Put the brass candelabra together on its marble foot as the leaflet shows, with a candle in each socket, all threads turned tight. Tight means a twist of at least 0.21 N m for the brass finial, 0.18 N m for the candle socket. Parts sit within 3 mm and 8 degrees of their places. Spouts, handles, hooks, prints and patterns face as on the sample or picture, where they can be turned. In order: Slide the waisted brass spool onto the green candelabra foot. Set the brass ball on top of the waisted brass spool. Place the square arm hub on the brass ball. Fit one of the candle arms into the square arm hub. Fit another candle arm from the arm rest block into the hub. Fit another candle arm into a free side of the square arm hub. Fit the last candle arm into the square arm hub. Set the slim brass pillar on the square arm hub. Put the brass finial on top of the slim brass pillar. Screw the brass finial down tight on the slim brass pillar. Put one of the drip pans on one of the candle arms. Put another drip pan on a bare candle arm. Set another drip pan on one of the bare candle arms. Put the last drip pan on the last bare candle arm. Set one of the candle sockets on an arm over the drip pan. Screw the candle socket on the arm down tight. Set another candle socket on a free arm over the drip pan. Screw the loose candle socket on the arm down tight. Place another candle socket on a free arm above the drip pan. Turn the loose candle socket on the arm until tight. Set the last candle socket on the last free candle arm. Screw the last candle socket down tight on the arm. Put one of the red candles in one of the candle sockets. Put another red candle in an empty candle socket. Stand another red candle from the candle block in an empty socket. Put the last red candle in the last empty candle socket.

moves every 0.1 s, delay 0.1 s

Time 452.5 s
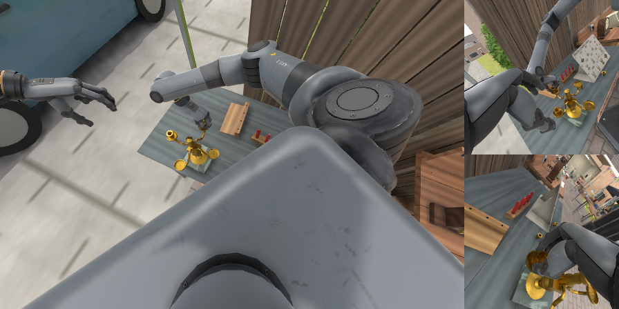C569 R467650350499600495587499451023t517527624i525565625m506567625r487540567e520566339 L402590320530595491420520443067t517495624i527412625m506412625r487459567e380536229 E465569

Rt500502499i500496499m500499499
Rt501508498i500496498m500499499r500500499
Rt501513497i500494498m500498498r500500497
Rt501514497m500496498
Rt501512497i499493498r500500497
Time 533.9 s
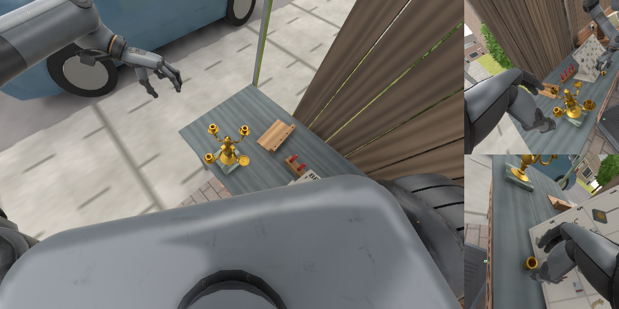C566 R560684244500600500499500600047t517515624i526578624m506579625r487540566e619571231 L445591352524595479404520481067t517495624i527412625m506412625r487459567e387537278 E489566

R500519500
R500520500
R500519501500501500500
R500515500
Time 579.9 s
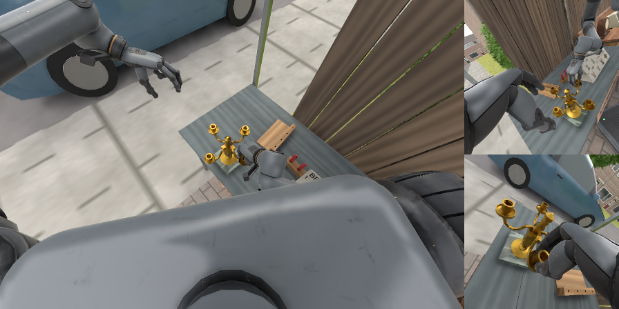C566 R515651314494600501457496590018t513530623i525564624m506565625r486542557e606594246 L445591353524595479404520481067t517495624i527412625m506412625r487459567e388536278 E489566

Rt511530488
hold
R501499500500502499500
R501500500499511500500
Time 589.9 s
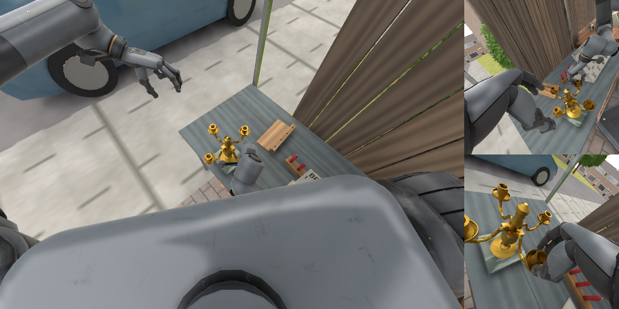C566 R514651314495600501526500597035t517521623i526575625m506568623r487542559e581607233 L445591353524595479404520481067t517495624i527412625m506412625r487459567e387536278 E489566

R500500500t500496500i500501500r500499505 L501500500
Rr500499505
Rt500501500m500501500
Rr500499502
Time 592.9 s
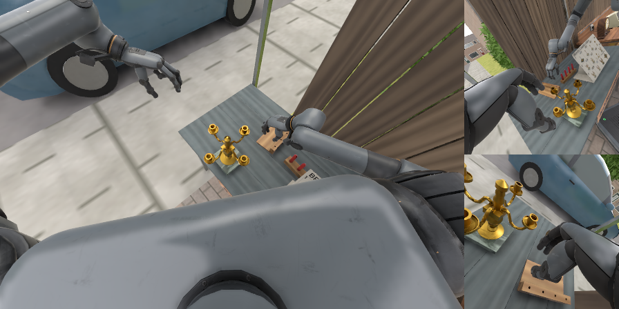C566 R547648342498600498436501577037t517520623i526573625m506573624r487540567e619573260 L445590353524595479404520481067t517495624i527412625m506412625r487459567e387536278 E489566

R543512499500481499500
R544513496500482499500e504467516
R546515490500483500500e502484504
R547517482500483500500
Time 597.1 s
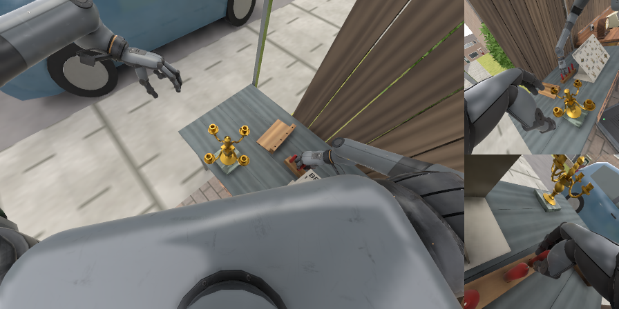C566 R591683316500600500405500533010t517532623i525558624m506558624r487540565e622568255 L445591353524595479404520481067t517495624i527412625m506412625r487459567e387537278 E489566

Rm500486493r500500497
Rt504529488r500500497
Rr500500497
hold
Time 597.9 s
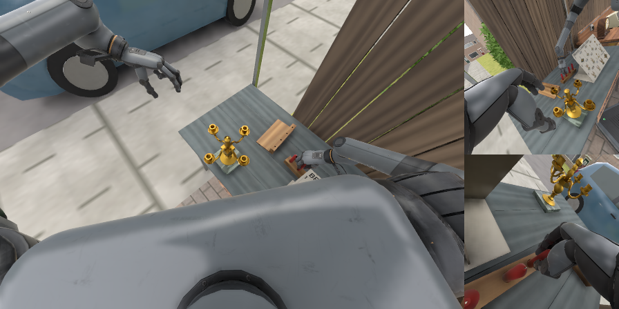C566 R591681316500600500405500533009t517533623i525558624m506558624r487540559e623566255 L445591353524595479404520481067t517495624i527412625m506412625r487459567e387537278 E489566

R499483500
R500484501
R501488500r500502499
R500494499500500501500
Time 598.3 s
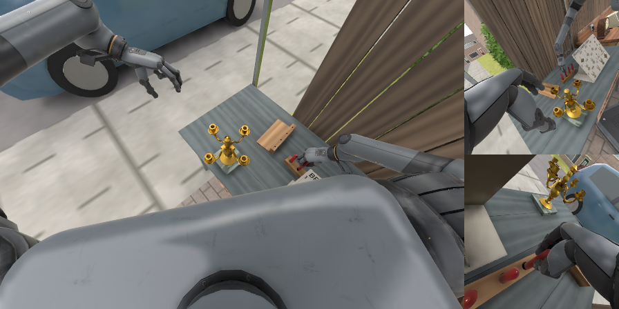C566 R591674316500600500405500533009t517533623i525558624m506558624r487541557e625560255 L445591353524595479404520481067t517495624i527412625m506412625r487459567e387537278 E489566

R500498500
hold
hold
R499486501500499500500e503485504
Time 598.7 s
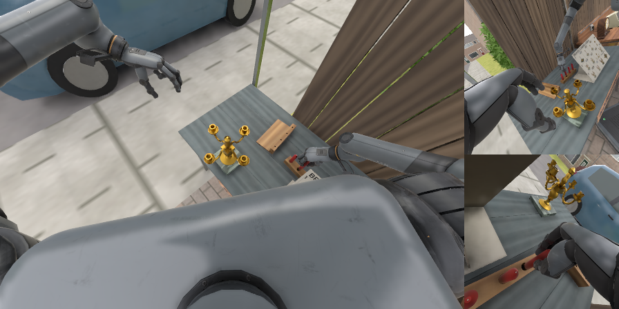C566 R591673316499600500406499533009t517533623i525558624m506558624r486543556e625559254 L445591353524595479404520481067t517495624i527412625m506412625r487459567e387537278 E489566

R497471501500498500500
R490459503500495500500
R482454506500493500500
R474455509499491500500
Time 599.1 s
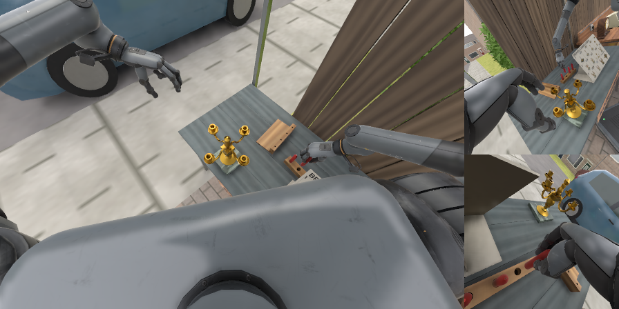C566 R588660317499600500404499528009t517533623i525558624m506558624r486543556e627548256 L445590353524595479404520481067t517495624i527412625m506412625r487459567e387536278 E489566

R467459511499490501500
R462463513499490501500
R458468514499489501500
R456473516500489501500
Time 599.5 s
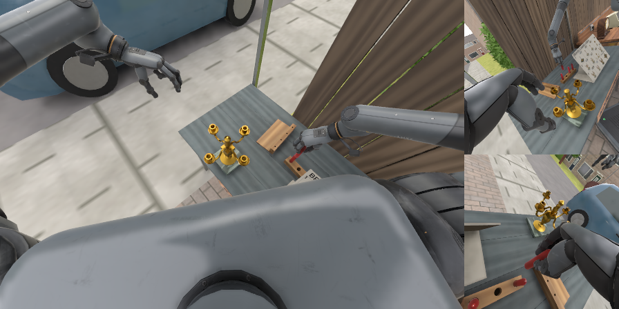C566 R574643322499600499401499513009t517533623i525558624m506558624r486543556e626536262 L445590353524595479404520481067t517495624i527412625m506412625r487459567e387536278 E489566

R454476516500489501500e498520515
R452479516499489500500
R450482517499489500500
R449485518500489501500
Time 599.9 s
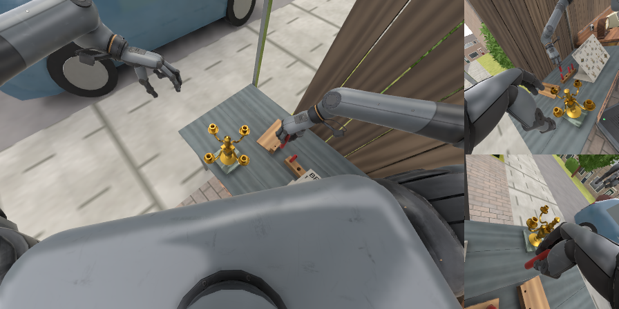C566 R554633328499600497400499496009t517533623i525558624m506558624r486543556e625543268 L445590353524595479404520481067t517495624i527412625m506412625r487459567e387536278 E489566

R449486518500489501500
R449488517500489501500
R449490517500489501500
R448492517500489501500e466524541
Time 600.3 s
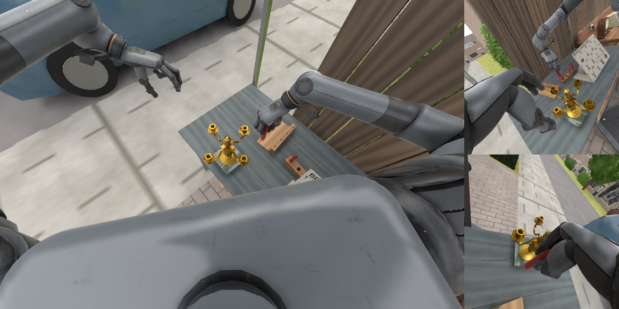C566 R532627336498600497402498480009t517533623i525558624m506558624r486543556e617561281 L445590353524595479404520481067t517495624i527412625m506412625r487459567e387536278 E489566

R448493518500488500500e461520541
R448494518500488500500
R448496517500488501500
R448497517500488501500
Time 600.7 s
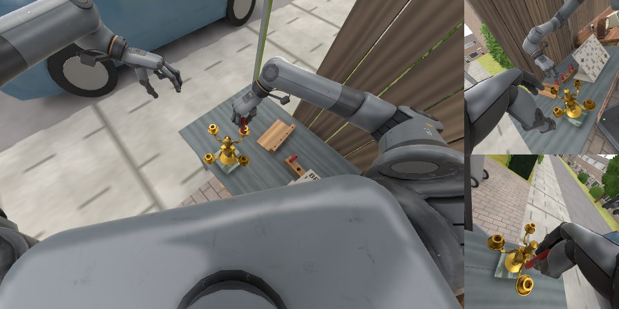C566 R510625344499600496407497463009t517533623i525558624m506558624r486543556e601571299 L445591352524595479404520481067t517495624i527412625m506412625r487459567e387537278 E489566

R448499517500488500500
R449501517500487500500
R451503517500487500500
R461507514500488500500
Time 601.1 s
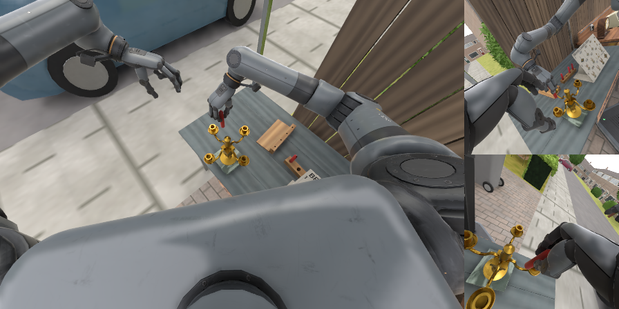C566 R488626351500600494416497445009t517533623i525558624m506558624r486543556e577574313 L445591353524595479404520481067t517495624i527412625m506412625r487459567e387537278 E489566

R473509509500489500500
R487506504500493501500
hold
hold
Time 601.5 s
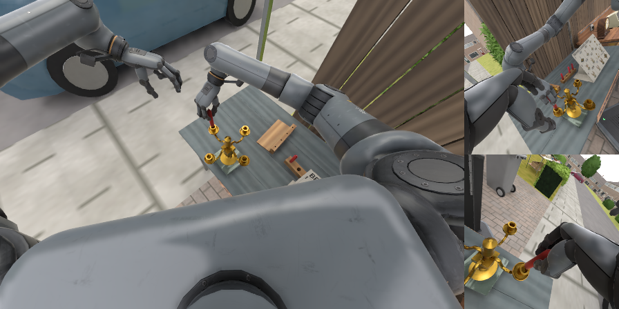C566 R478629354500600493424496435009t517533623i525558624m506558624r486543556e560573318 L445591352524595479404520481067t517495624i527412625m506412625r487459567e388537278 E489566

hold
hold
R499500501
R499504501
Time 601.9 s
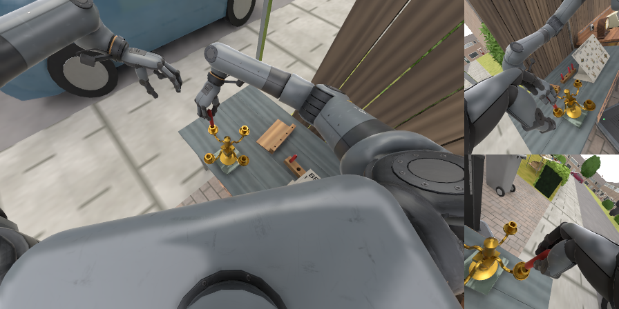C566 R478628355500600494424496435009t517533623i525558624m506558624r486543556e559573318 L445591353524595479404520481067t517495624i527412625m506412625r487459567e387537278 E489566

R499511502
R500515502500500499500
R499512502
R498509502499500498500
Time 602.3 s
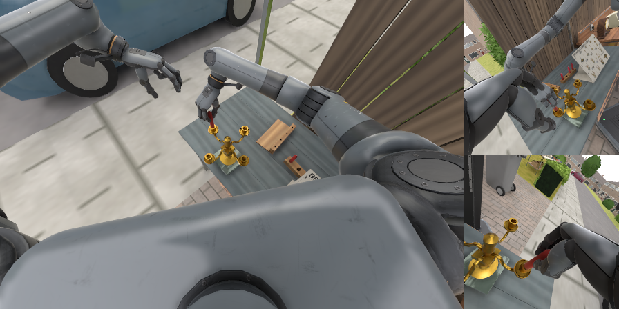C566 R477633355501600494424496435009t517533623i525558624m506558624r486543556e557574318 L445591353524595479404520481067t517495624i527412625m506412625r487459567e387537278 E489566

R498509501498500498500
R499511500
R501513500499499499500
R502513500
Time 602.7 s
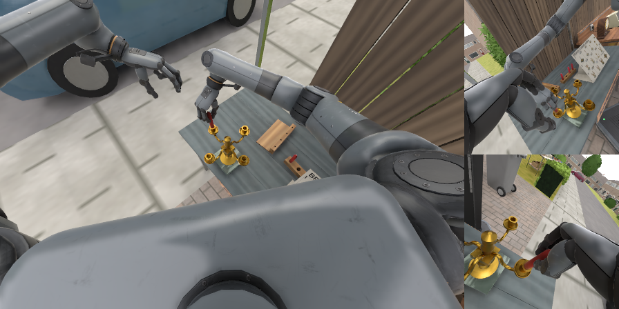C566 R476635357502600492424497435009t517533623i525558624m506558624r486543556e554574319 L445591353524595479404520481067t517495624i527412625m506412625r487459567e387537279 E489566

R502511500
hold
hold
hold
R502509499
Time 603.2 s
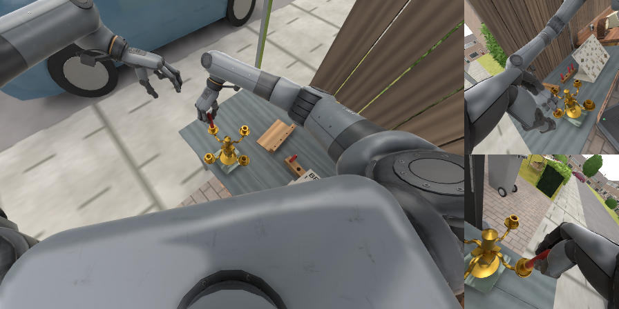C566 R476637356502600492425497434009t517533623i525558624m506558624r486543556e552574318 L445591353524595479404520481067t517495624i527412625m506412625r487459567e387537278 E489566

R502512499
R502514499
R502513500
R502511500
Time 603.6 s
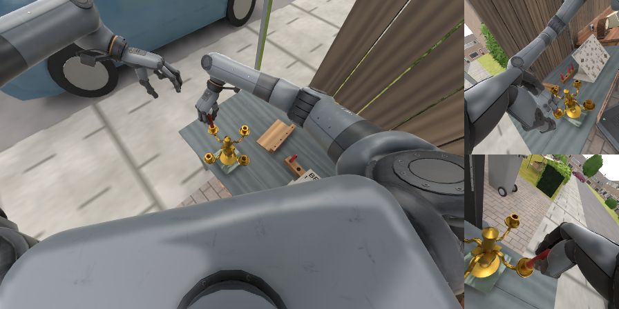C566 R476639356502600492425497434009t517533623i525558624m506558624r486543556e552575318 L445591353524595479404520481067t517495624i527412625m506412625r487459567e387537279 E489566

hold
hold
hold
R503504498502501501500
R505501496504501503500
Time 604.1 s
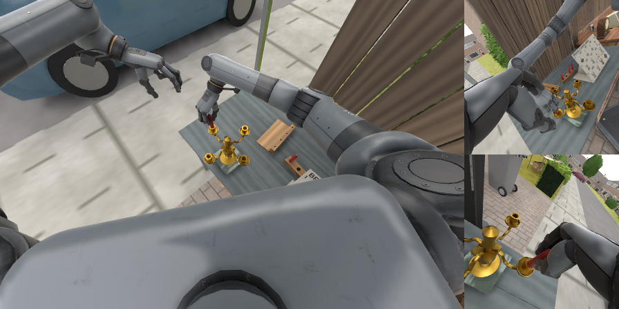C566 R477639356502600492425497434009t517533623i525558624m506558624r486543556e551575318 L445591353524595479404520481067t517495624i527412625m506412625r487459567e387537279 E489566

R506498495504500504500e524504497
R506497495504500504500e522502497
R504498496503500503500
hold
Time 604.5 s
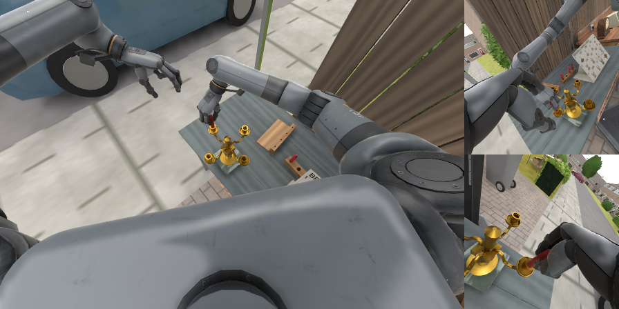C566 R478637355497600498424497435009t517533623i525558624m506558624r486543556e560576316 L445590353524595479404520481067t517495624i527412625m506412625r487459567e387536278 E489566

hold
hold
Rt502515495i499491497m500492496
Rt501500500i500499500m500499500
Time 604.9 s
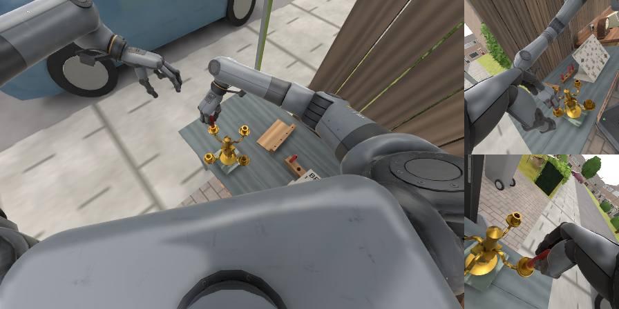C566 R479637354496600499424497435009t517533623i525558624m506558624r486543556e562576316 L445591353524595479404520481067t517495624i527412625m506412625r487459567e387536278 E489566

Rt500499500i500501500m500501500
Rt500499500i500502500m500502500
Rt500499500i500502500m500502500
Rt500498500i500503500m500503500
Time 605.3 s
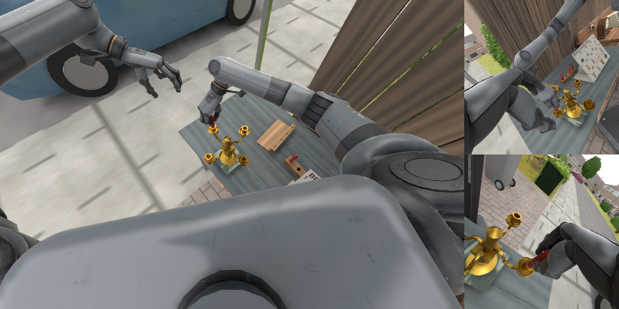C566 R478637354496600499424497435014t517530623i525560625m506560625r486543556e562576316 L445591353524595479404520481067t517495624i527412625m506412625r487459567e387537278 E489566

Rt500492500i501509500m500510500r500498504
Rt500489500i501512500m500514499r500497506
Rt500493500m500510500r500497507
Rm500504500r500499506
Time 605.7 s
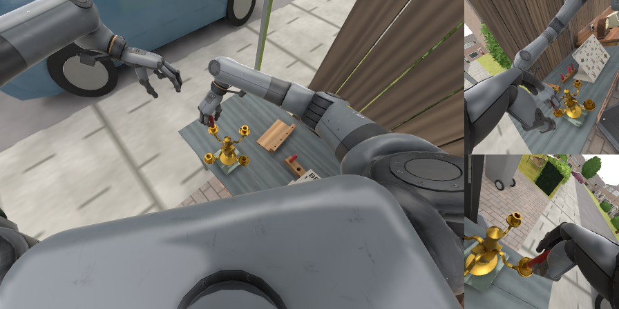C566 R479638354496600499424497435029t517523623i525568625m506569624r487541560e562577316 L445591353524595479404520481067t517495624i527412625m506412625r487459567e387537278 E489566

Rr500500504
hold
Rr500500501
Rr500500501
hold
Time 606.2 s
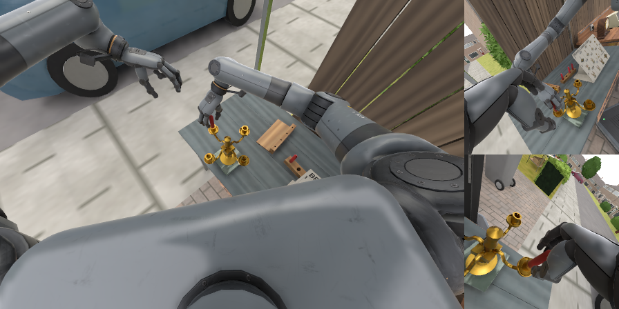C566 R479638354496600499424497435037t517520623i526573625m506574624r487540566e562577316 L445591353524595479404520481067t517495624i527412625m506412625r487459567e387537278 E489566

hold
R500490500
R501480500
R501472500
R504469499
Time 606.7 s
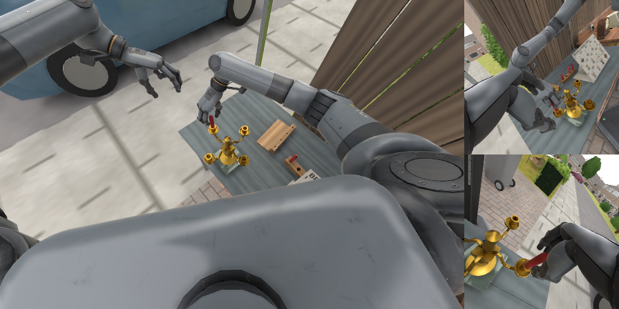C566 R479632354496600499424497435037t517520623i526573625m506574624r487540567e563575316 L445591353524595479404520481067t517495624i527412625m506412625r487459567e387537278 E489566

R512469497500499500500
R523474494
R538484490499498499500
R550492487499497499500e543494488
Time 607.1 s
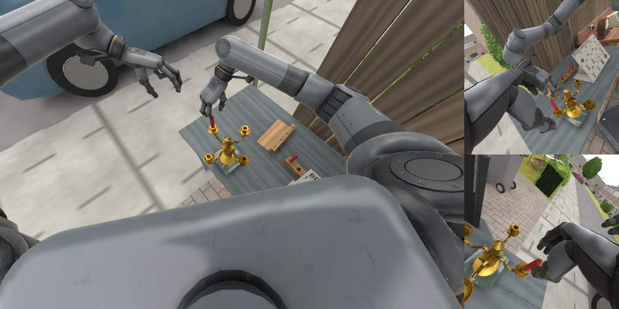C566 R486620353496600500425497434037t517520623i526573625m506574624r487540567e570572317 L445591353524595479404520481067t517495624i527412625m506412625r487459567e388537278 E489566

R555498487500497499500
R556501486500497499500
R556503486
R555505486499498499500
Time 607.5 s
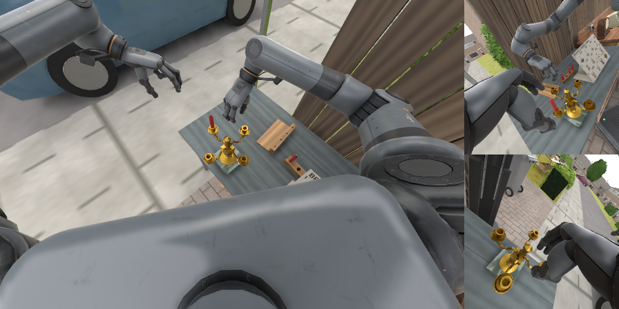C566 R509619347497600500428498431037t517520623i526573625m506574624r487540567e589570310 L445590353524595479404520481067t517495624i527412625m506412625r487459567e387537278 E489566

R554508486499497499500
R554510486499497499500
R554512487
R554514487500498500500
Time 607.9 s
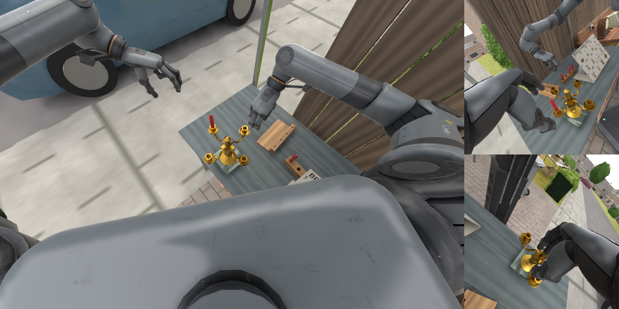C566 R532622341498600500430498428037t517520623i526573625m506574624r487540567e605566298 L445590353524595479404520481067t517495624i527412625m506412625r487459567e387537278 E489566

R553516486500497499500e524483475
R552519486e519484478
R550522488499498499500e515487480
R548525488500498499500
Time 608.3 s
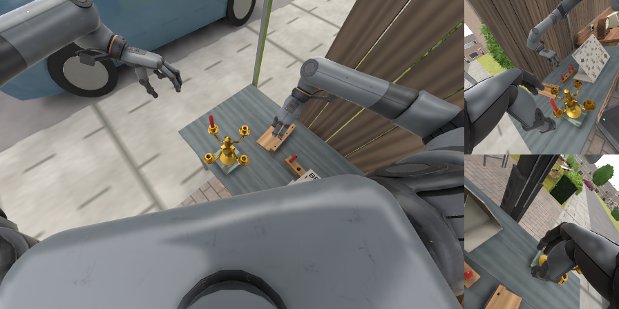C566 R555630335499600500432499426037t517520623i526573625m506574624r487540567e615559287 L445590353524595479404520481067t517495624i527412625m506412625r487459567e387537278 E489566

R546530488500498499500
R544534489500498499500
R538540491500498499500
R532544492500498499500
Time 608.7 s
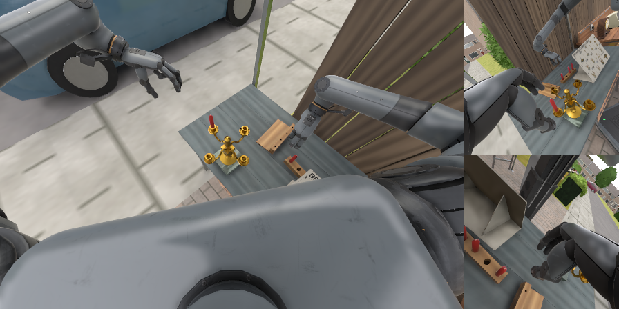C566 R574644330499600500435499424037t517520623i526573625m506574624r487540567e619557280 L445591353524595479404520481067t517495624i527412625m506412625r487459567e387537278 E489566

R523546494500498499500
R515545496
R507535498500499499500
R502522499
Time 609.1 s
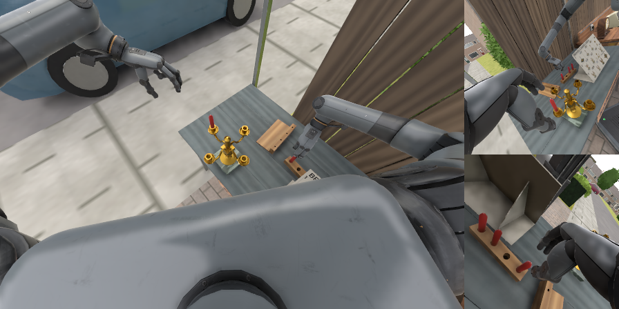C566 R583663328500600499436499423037t517520623i526573625m506573624r487540567e617566279 L445591353524595479404520481067t517495624i527412625m506412625r487459567e387537278 E489566

R500510500
hold
hold
hold
R499510500500500501500
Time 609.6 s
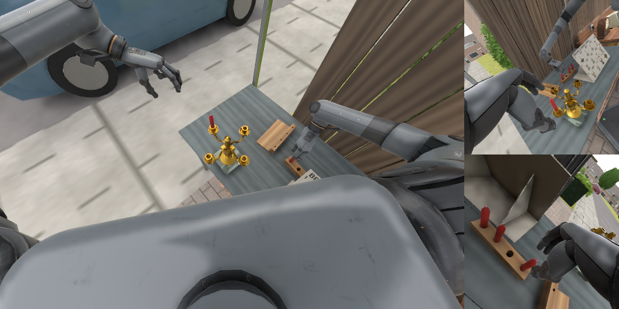C566 R584667328500600500437500423037t517520623i526573625m506573624r487540567e615570279 L445591353524595479404520481067t517495624i527412625m506412625r487459567e387537278 E489566

R497521500
R497528499
R499528500
R500526500
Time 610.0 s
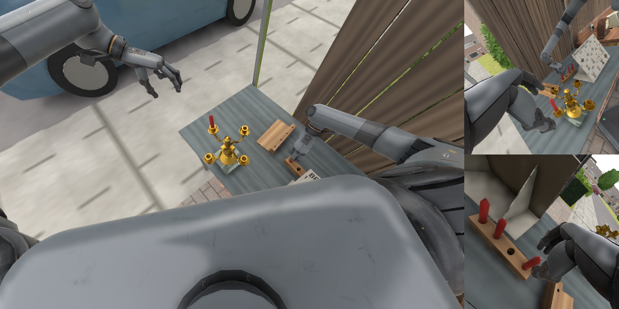C566 R583674327499600499437499423037t517520623i526573625m506573624r487540567e612575280 L445591353524595479404520481067t517495624i527412625m506412625r487459567e387537278 E489566

R500522500e490510506
R500513500
hold
hold
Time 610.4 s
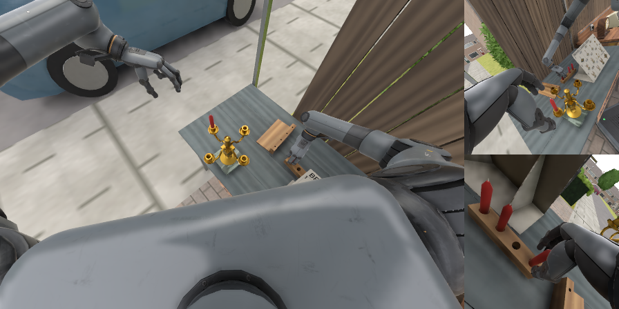C566 R583683328499600499437499423037t517520623i526573625m506573624r487540567e607580283 L445590353524595479404520481067t517495624i527412625m506412625r487459567e387536278 E489566

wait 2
Rt500502500i500497500m500498500
Rt500504500i499494500m500495500
hold
Rt500503500i499494500m500495500
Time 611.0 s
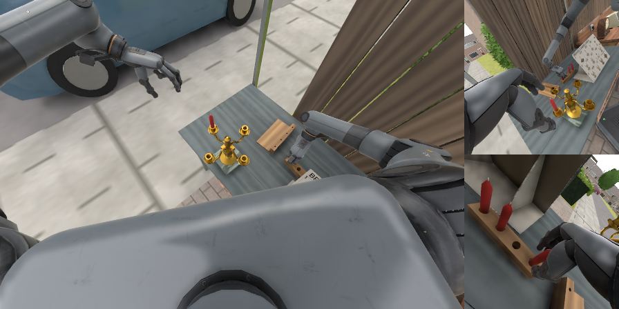C566 R583683328499600500437499423033t517522623i526571625m506571624r487540567e607580283 L445590353524595479404520481067t517495624i527412625m506412625r487459567e387536278 E489566

Rt500503500i499494499m500495500
Rt500503500i499494499m500495500
Rt500503500i500495500m500495500
Rt500503500m500495500
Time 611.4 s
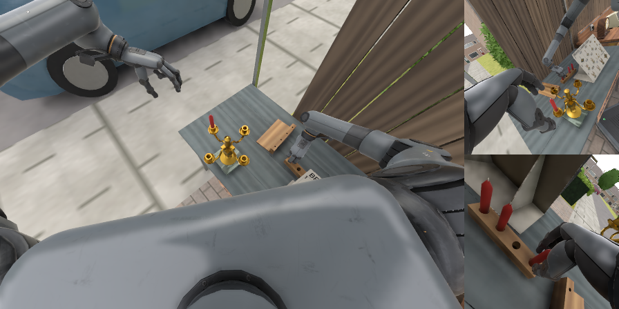C566 R583683328499600500437499423022t517526623i525563624m506565624r487540567e607580283 L445590353524595479404520481067t517495624i527412625m506412625r487459567e387536278 E489566

Rt500504500i500496500m500495500
Rt500504500i500495500m500495500
Rt500504500i500495500m500495500
Rt500505499i500498499m500498499
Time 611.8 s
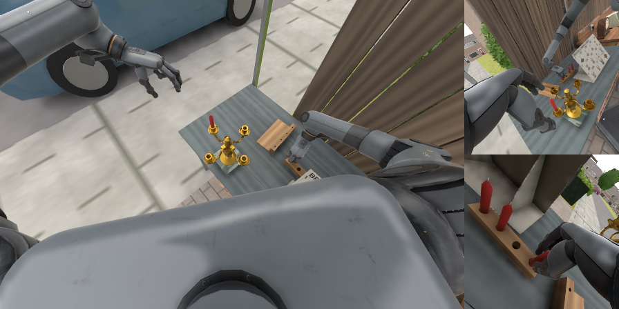C566 R583683328499600500437499423014t517529623i525559625m506560625r487540567e607580283 L445590353524595479404520481067t517495624i527412625m506412625r487459567e387536278 E489566

Rt502517495i499493497m500493496r500500498
Rt503528489i499488494m500488493r500500497
Rt504530487i499485494m500486493
Rt503530488i499484494m500485493r500500497
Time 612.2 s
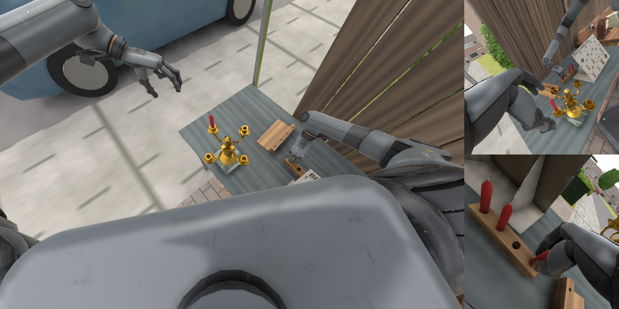C566 R583683328499600500437499423010t517532623i524557624m506558624r487540565e607580283 L445590353524595479404520481067t517495624i527412625m506412625r487459567e387536278 E489566

Rt503529488r500500497
Ri499484493m500484492
Rr500500497
R500499500
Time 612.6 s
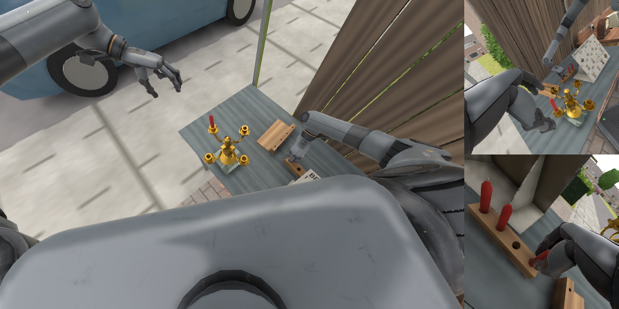C566 R583683328499600500437499423009t517532623i524557625m506558624r487540561e607580283 L445590353524595479404520481067t517495624i527412625m506412625r487459567e387536278 E489566

R500493500
R500487500r500501498
R500484500
R500483500
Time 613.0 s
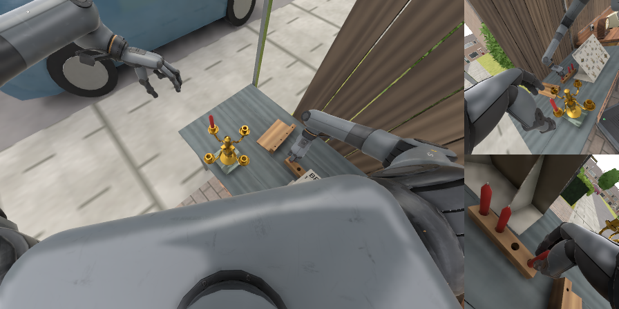C566 R583681328500600500437499423009t517532623i524557624m506558624r487540559e609578282 L445590352524595479404520481067t517495624i527412625m506412625r487459567e387536278 E489566

R500484499r500501499
R500486499
R500491500
Rr500501499
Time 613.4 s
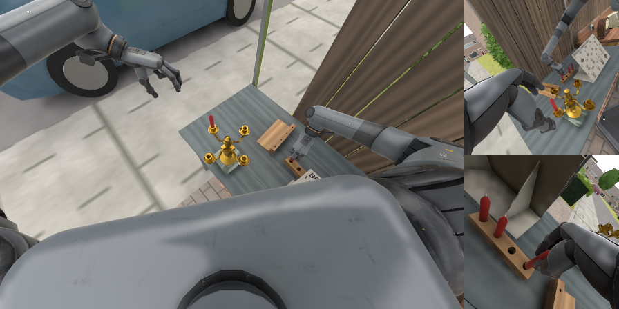C566 R583674327500600500437499423009t517532623i524557624m506558624r487542557e612574281 L445590353524595479404520481067t517495624i527412625m506412625r487459567e387536278 E489566

hold
hold
R498487500
R496471499
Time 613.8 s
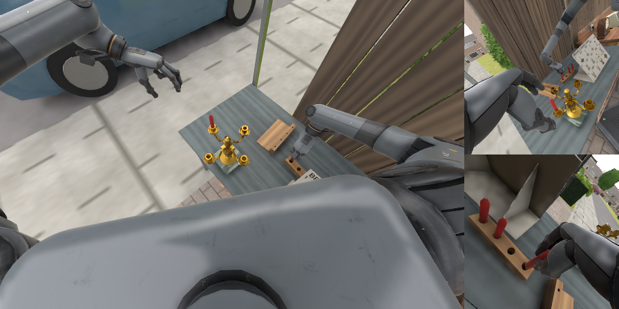C566 R583673327499600499437499423009t517532623i524557624m506558624r486543556e612574281 L445590353524595479404520481067t517495624i527412625m506412625r487459567e387536278 E489566

R491459498
R483453497
R474453497
R466457496500500500500e507477500
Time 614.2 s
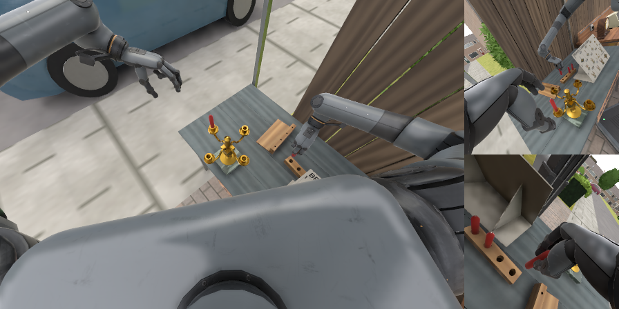C566 R577655327500600500437500423009t517532623i524557624m506558624r486543556e618565278 L445590353524595479404520481067t517495624i527412625m506412625r487459567e387536278 E489566

R460463496
R456467495
R453472495500500500500
R451476494
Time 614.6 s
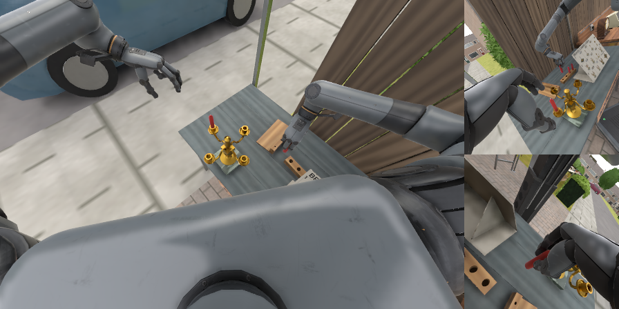C566 R560639325500600500437500422009t517532623i524557624m506558624r486543556e619558279 L445591353524595479404520481067t517495624i527412625m506412625r487459567e387537278 E489566

R449479494
R448482493
R447485494501500501500
R446487494
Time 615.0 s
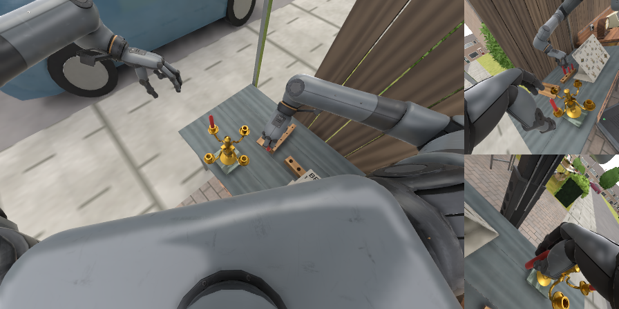C566 R538631322501600500437501422009t517532623i524557624m506558624r486543556e615563285 L445591353524595479404520481067t517495624i527412625m506412625r487459567e387537278 E489566

R445489493e476517524
R445491493500501500500
R445493494
R445495494501500500500
